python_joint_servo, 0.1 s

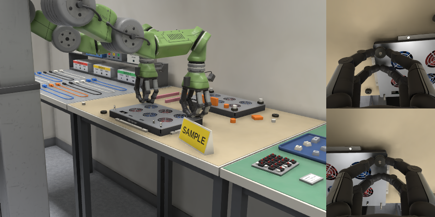R joints 0 -31 82 40 37 -114 128, 450 -198 43, -3 0 -100, 0 -100 0, 19, tips 19 -18 147, 18 17 146, -18 7 143, -18 -5 142. L joints -19 -19 65 51 138 122 -120, 452 72 43, -3 0 -100, -11 -99 0, 20, tips 19 17 147, 18 -19 147, -18 -8 143, -18 6 143. Torso joints 757. Base. Camera -424 -1016 382, 64 72 -26, 75 -66 1
right.servo_j([-0.001, -0.533, 1.429, 0.705, 0.652, -1.989, 2.228])
right.gripper.move(0.019)
right.move_thumb(0.019, -0.018, 0.147)
right.move_index(0.018, 0.017, 0.146)
right.move_middle(-0.018, 0.007, 0.143)
right.move_ring(-0.018, -0.005, 0.142)
left.servo_j([-0.324, -0.338, 1.136, 0.897, 2.414, 2.127, -2.091])
left.gripper.move(0.020)
left.move_thumb(0.019, 0.017, 0.147)
left.move_index(0.018, -0.019, 0.147)
left.move_middle(-0.018, -0.008, 0.143)
left.move_ring(-0.018, 0.006, 0.143)
torso.move(0.757)
base.move(0.000, 0.000, 0.000)

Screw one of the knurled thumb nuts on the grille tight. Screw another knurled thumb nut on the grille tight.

right.servo_j([-0.014, -0.544, 1.460, 0.676, 0.656, -1.978, 2.610])
right.gripper.move(0.005)
right.move_thumb(0.018, -0.004, 0.140)
right.move_index(0.017, -0.004, 0.138)
right.move_middle(-0.018, -0.001, 0.139)
right.move_ring(-0.018, 0.003, 0.139)
left.servo_j([-0.316, -0.345, 1.166, 0.863, 2.401, 2.119, -2.472])
left.gripper.move(0.005)
left.move_thumb(0.019, 0.005, 0.142)
left.move_index(0.017, -0.001, 0.140)
left.move_middle(-0.018, -0.003, 0.141)
left.move_ring(-0.018, 0.001, 0.141)
torso.move(0.756)
